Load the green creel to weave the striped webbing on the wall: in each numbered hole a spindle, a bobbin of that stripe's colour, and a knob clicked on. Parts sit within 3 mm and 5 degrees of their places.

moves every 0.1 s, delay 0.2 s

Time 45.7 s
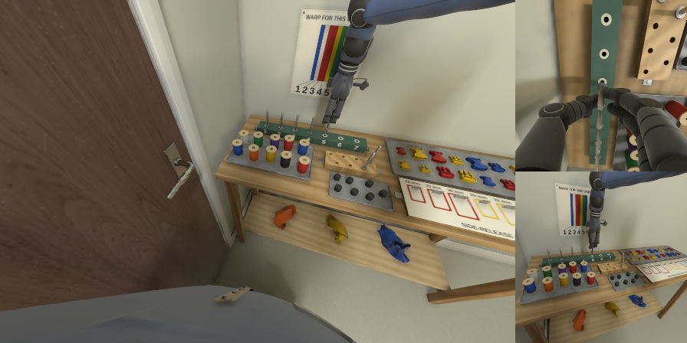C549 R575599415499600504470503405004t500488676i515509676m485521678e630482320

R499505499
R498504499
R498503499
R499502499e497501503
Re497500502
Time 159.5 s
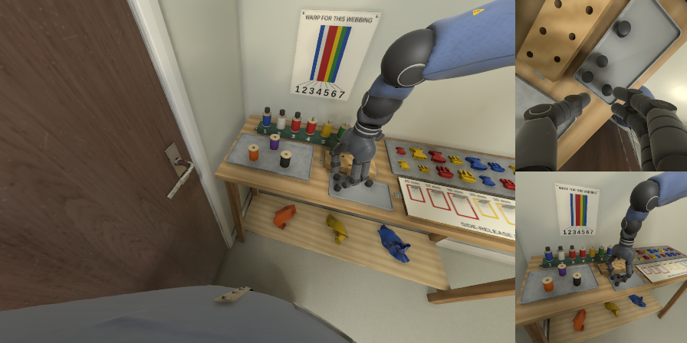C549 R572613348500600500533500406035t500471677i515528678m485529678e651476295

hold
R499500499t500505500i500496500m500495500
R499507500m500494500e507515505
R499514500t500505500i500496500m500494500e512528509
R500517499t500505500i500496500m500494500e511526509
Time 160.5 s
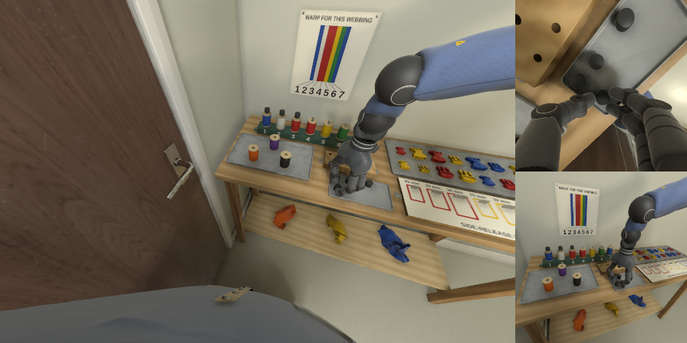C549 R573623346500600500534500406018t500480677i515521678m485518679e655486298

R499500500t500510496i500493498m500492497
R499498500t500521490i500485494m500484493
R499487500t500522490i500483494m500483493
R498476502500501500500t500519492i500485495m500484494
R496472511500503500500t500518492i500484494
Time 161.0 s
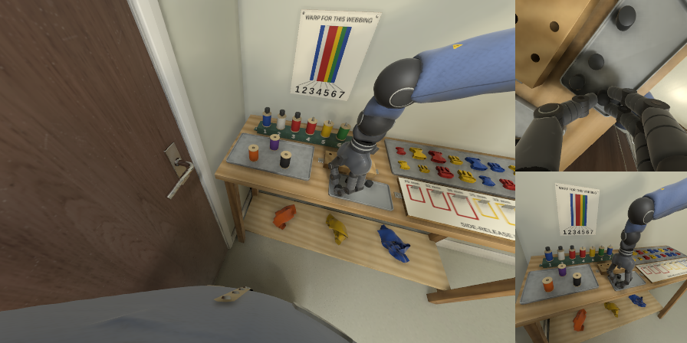C549 R573624347500600500534500406012t500483676i515519678m485516678e656487299

R495474523499506499500e489487503
R493477536498509499500i500483493e482488512
R491478544498511499500e479491517
R491480546499512499500e479495520
R491481547499512499500t500521490i500481492m500484493e478496521
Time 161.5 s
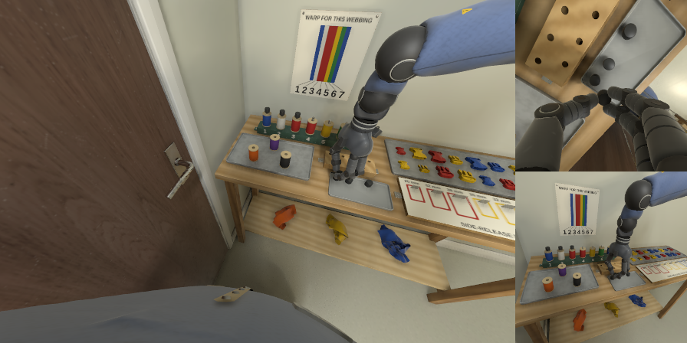C549 R571611356500600499526499403010t500485676i515520678m485514677e651480299

R491482547500512499500t500522489i500480492m500483493e476498522
R491483548500512499500e474499523
R491484547499512499500t500524488i500478491m500481492e473500524
R491484548499512499500t500525487i500477490e472501524
R491485548500512499500e471503525
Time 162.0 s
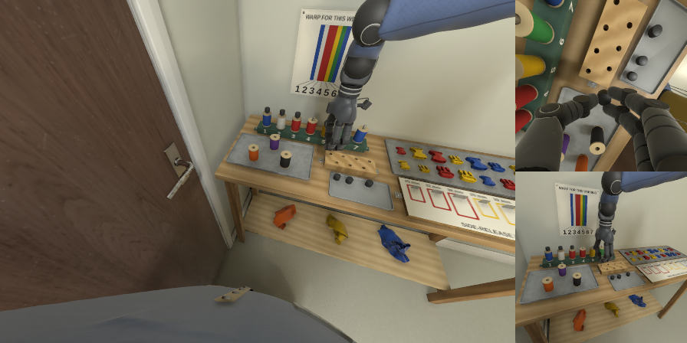C549 R567601381501600496504496400009t500485676i515519678m485514677e638477310

R491485547500512499500e465498523
R491486547500512499500e461497524
R491486547500512499500e462503525
R492490541500510499500e468508523
R494494531500508499500e474509519
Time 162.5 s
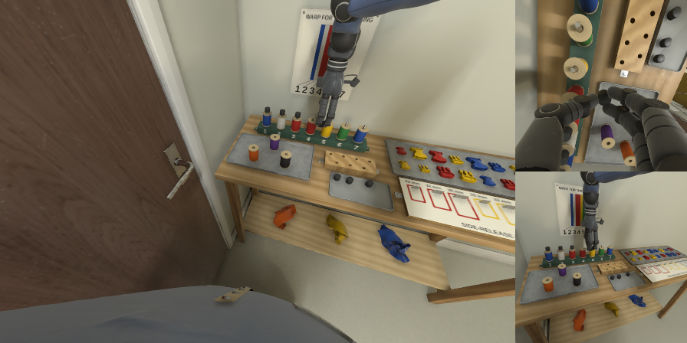C549 R563594407500600493481493402009t500485675i515519678m485513677e620476323

R496497516
hold
R499499499501500500500
hold
hold
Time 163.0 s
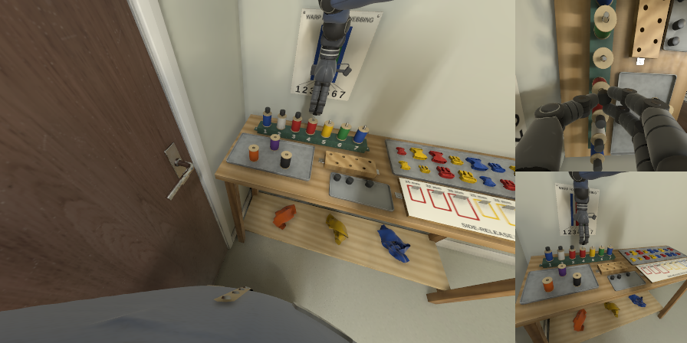C549 R561592420500600492470493405009t500485675i515519678m485513677e609478330

R498501500502500500500
R497503500503500500500
R498505499
R499506499
R499507499
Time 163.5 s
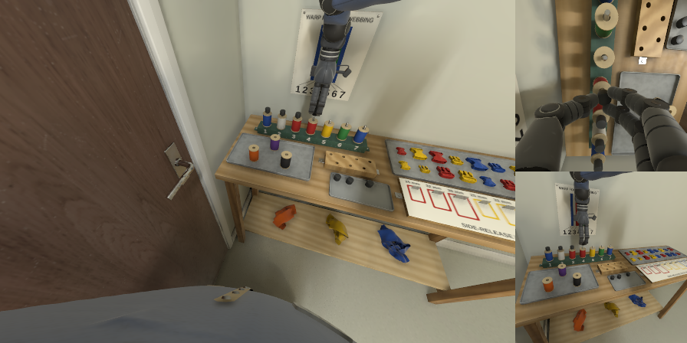C549 R561593421500600495470495405009t500485675i515519678m485513677e611479329

R498508499
R498509499
R499511499
R499513499
R499514499
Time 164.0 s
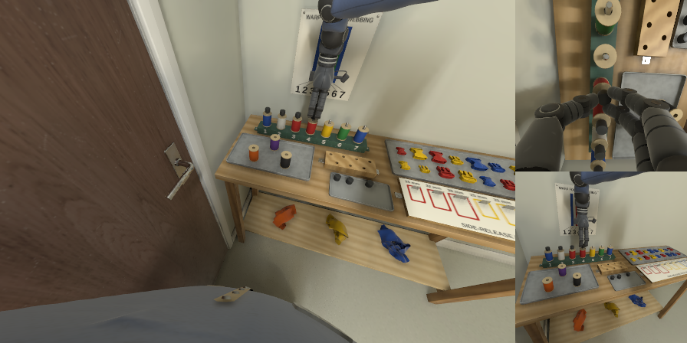C549 R561597421500600495470495405009t500485675i515519678m485513677e612481330

R499514499i500479492m500481491
R499513499
R499506499
R499498498
R499492498
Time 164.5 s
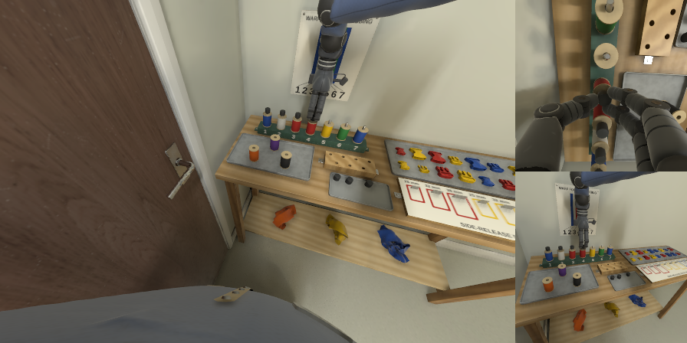C549 R561599422500600496470496405008t500485675i515519677m485513676e612483332

R499488498
R498488498
R498493498
R499497499
hold
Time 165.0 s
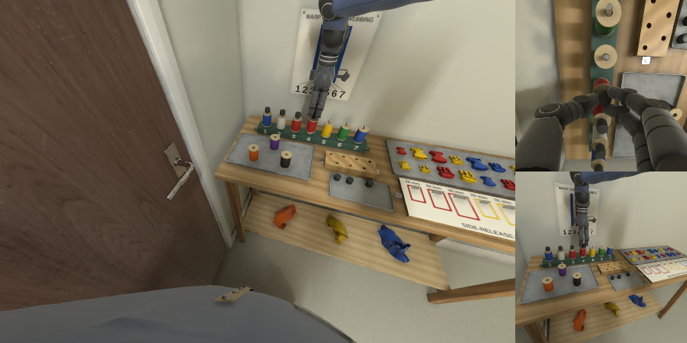C549 R561595421500600495470495405009t500485675i515520677m485513677e612481330

hold
hold
R498504499t500513494i500489496m500490496
R498509499t500499500i500499500m500499500e499506504
Rt500499500i500501500m500501500
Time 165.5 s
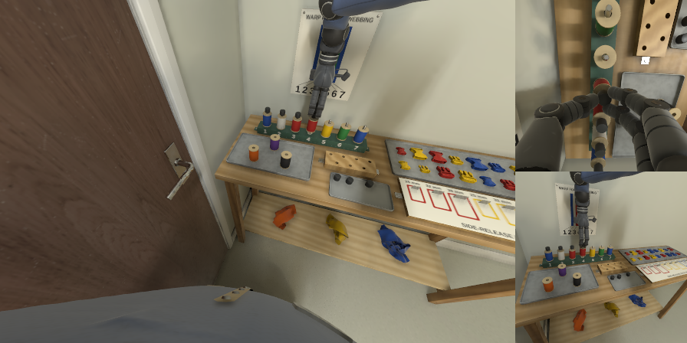C549 R561595421500600495470495405009t500485675i515520678m485513677e612481330

Rt500498500i500503500m500503500
R499497499t500497500i500504500m500504500
R499495499t500491500i500507500m500511500
R499486499t500489501i500509500m500514501
R500478496500499500500i500505500m500510501
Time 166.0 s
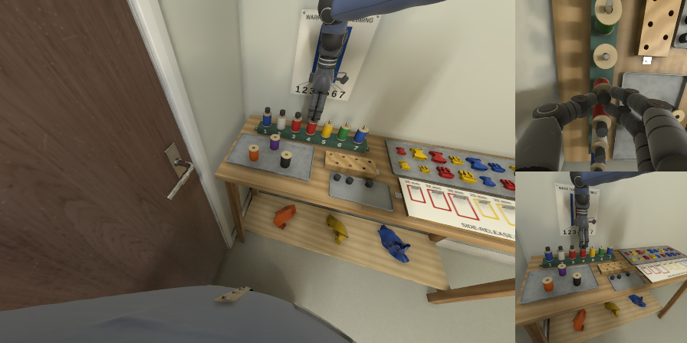C549 R561598421500600495470495405016t500482675i515523678m485516677e612481330

R504480485500495500500i500501500
R509490471501490500500i500498500m500501500
R514501459501486501500
R518507451501483501500e536493472
R519511448500481500500e536494470
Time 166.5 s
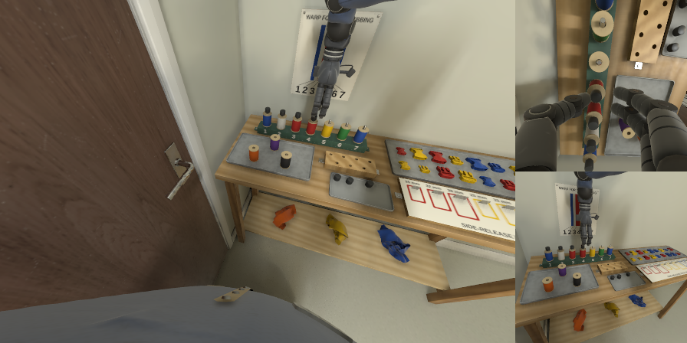C549 R563591415500600496477496403035t500471676i515529678m485528678e617476324

R518514447500481500500e535497471
R517515448500482501500e535500471
R518516449500482501500
R518516449500482500500
R518518449501482500500
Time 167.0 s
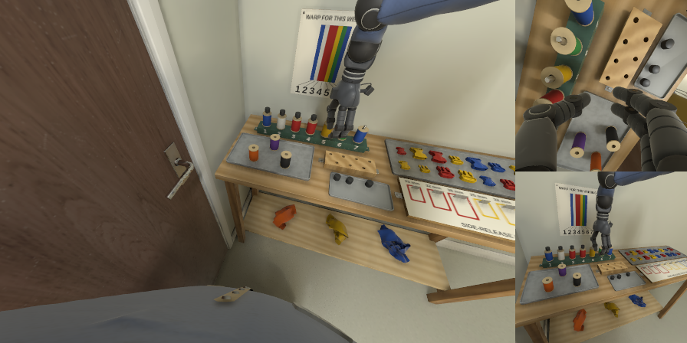C549 R573597388500600498510498400035t500471676i515528678m485528678e636472308

R517520450501483501500e542523473
R517521452500484501500e541528475
R514524461500486500500
R509523472500490500500
R503513486499495500500
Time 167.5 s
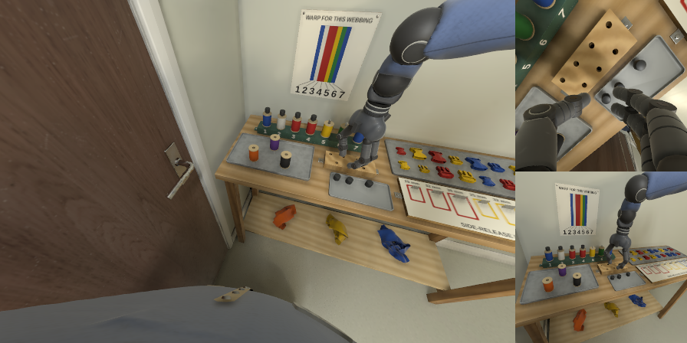C549 R583608362500600500541501409035t500471676i515528678m485528678e656479293

R500504495
R499499499
hold
hold
hold
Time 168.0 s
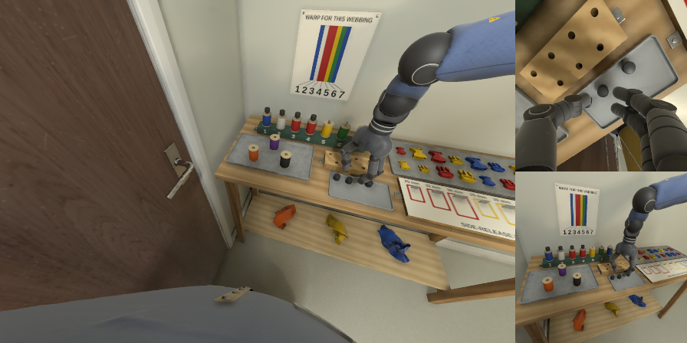C549 R586615355500600500550500413035t500471676i515528678m485528678e660483290

hold
R499499500
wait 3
R499507500t500505500i500495500m500495500
R500514500e505518507
R500516500i500495500m500495500e509525507
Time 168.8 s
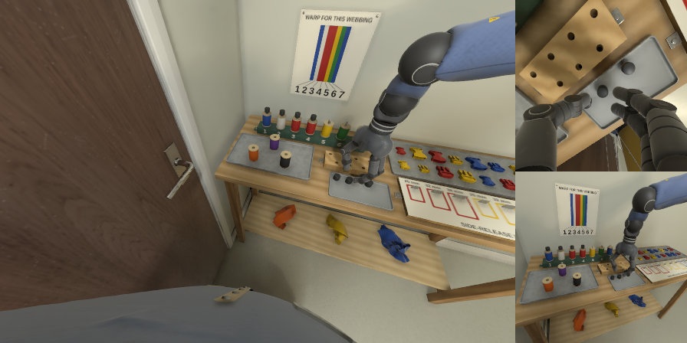C549 R586615355500600500549500413035t500471676i515528678m485528678e660483290

R500514500t500505500i500495500m500495500e509524505
R498510499i500495500m500495500e506516504
R498506498t500505500i500495500m500495500e502509503
R498502499t500505500i500495500m500495500e502505501
Ri500495500m500495500
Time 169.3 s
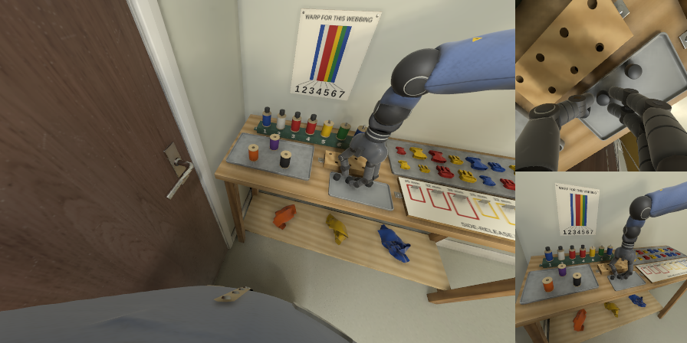C549 R586623355499600499549500413021t500478676i515521678m485521678e663492293

Rt500501500i500499500m500499500
R500497499t500510496i500493497m500492497
R499487500t500520490i500485493m500485493
R498475502500501499500t500528485i500479490m500478490
R497470512500505499500t500526487i500480491
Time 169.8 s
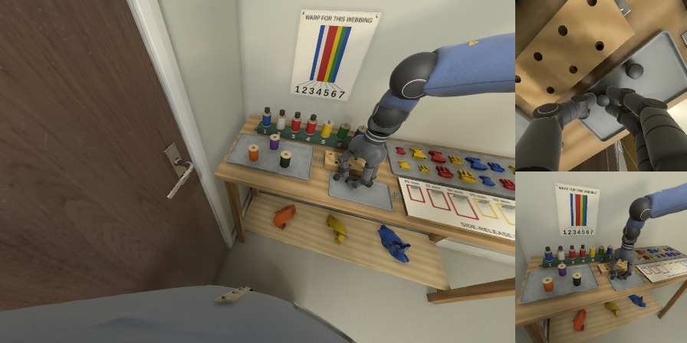C549 R586623355500600500549500413014t500481677i515517678m485518678e663493293

R495471524499510499500
R493474536499514499500i500480492e482488516
R492475543499516499500e477489521
R491477545499517499500e475489523
R492479545499518499500e472488523
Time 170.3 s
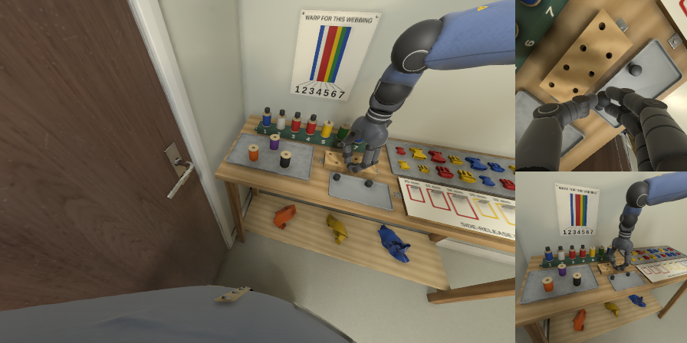C549 R585610365500600499538499407010t500484675i515516677m485517678e658486296

R492480545499518499500e471490524
R492482545499518499500e472496525
R492482545500517499500e473500526
R492483545500517499500e472501526
R492483545499518499500
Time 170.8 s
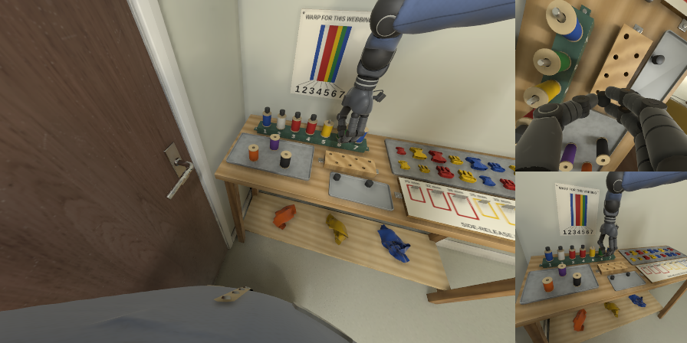C549 R581599389501600496506496400010t500484675i515516677m485517678e643480308

R492485543499517499500
R492489537500515499500e469501523
R494493529500512499500e474499517
R496495516
hold
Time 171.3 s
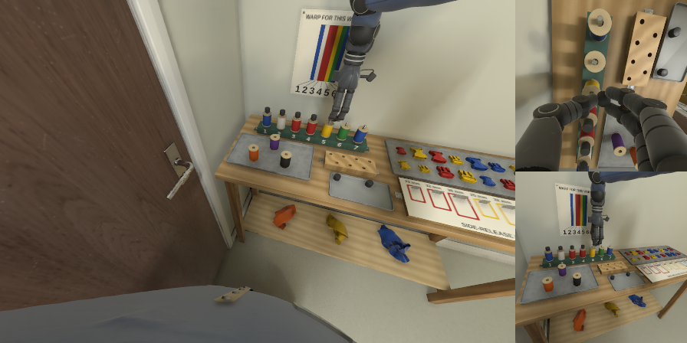C549 R578592411500600493475493403010t500484675i515516677m485517678e626480321

R499499499501500500500
hold
R499499499
R499502498501500500500
R500505498
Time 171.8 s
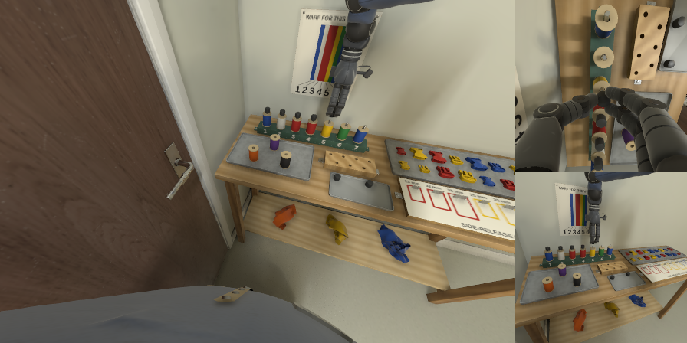C549 R577591416499600494470494405010t500484675i515516677m485517678e623480323

R501507498
R500507499
R498507499
R498507499
R498509499
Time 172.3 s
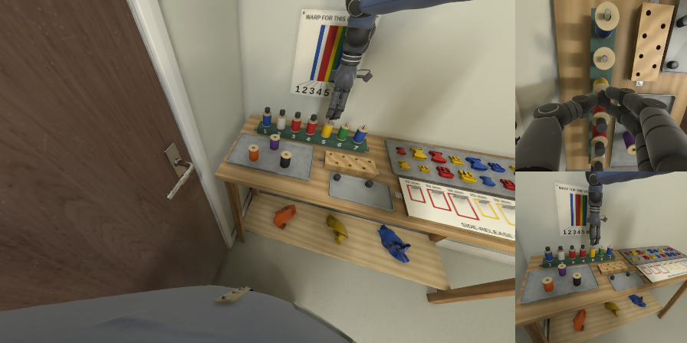C549 R578594415499600494470494405010t500484675i515516677m485517678e625482323

R499511499
R499513499
R499515499
R499515499
R500513500
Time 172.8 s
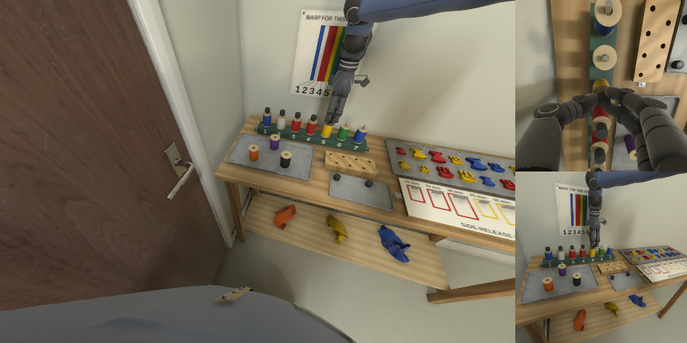C549 R578599416499600495470495405010t500484675i515516677m485517677e626485325

R500506499
R499498499
R499492499
R499488499
R498488498
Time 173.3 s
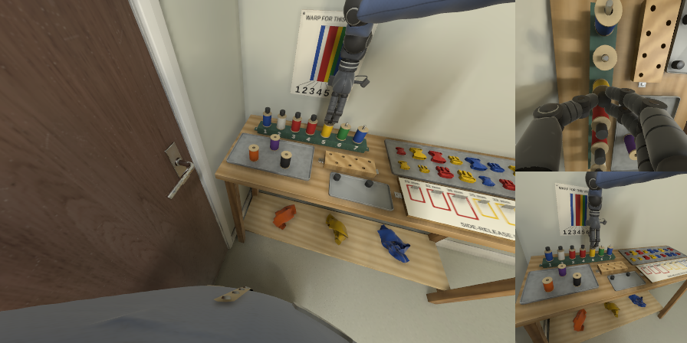C549 R578598416499600494470494405010t500484675i515516677m485517677e625485325

hold
hold
R499498500
R499499500t500519492i500484494m500484494
R499504499t500507497i500495498m500494498
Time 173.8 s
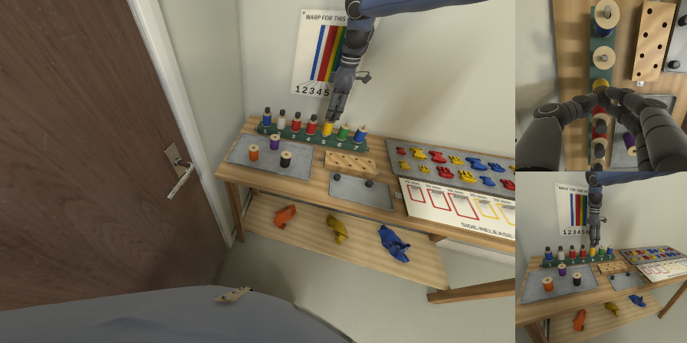C549 R578595415499600494470494405010t500484675i515516677m485517677e625483324

R499508498t500499500i500501500m500501500
R499506499t500498500i500502500m500502500
R499500500t500497500i500503500m500503500e497501502
R498497499t500496500i500504500m500504500
R498495499t500490501i500510500m500509500
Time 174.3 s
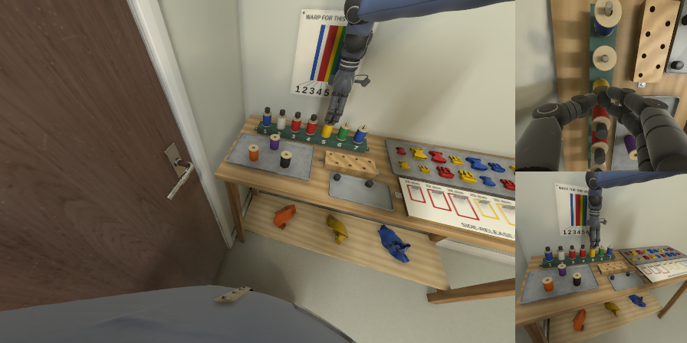C549 R578598415499600494470494405014t500482675i515518678m485519678e626485324

R499486499
R500478496500498500500i500506500m500505500
R503479487500493500500
R507487476500489500500t500498500
R511496468501485501500
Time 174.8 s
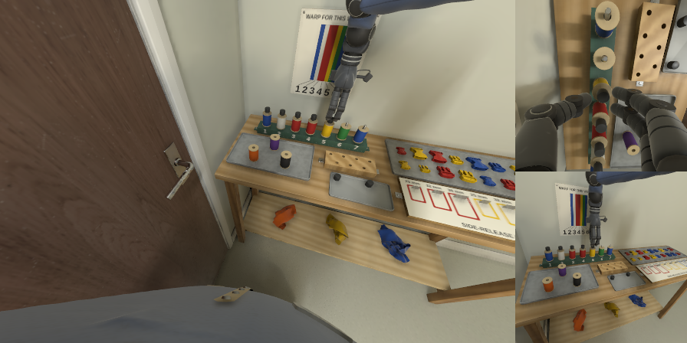C549 R578593415499600494471495405033t500472676i515528678m485528678e625481322

R513503465501482501500
R514507464501481501500e524495477
R512510464500482500500
R511510464500482500500
R512511463500481500500
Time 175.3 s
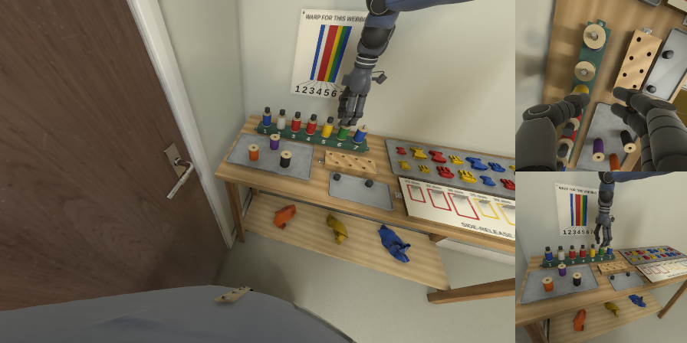C549 R584592400500600496498496400035t500470676i515528678m485528678e636476310

R513512463501481501500
R513512463501482501500
R513513463500482501500e523503476
R512514464500481500500e522506477
R512514465501481500500e530519477
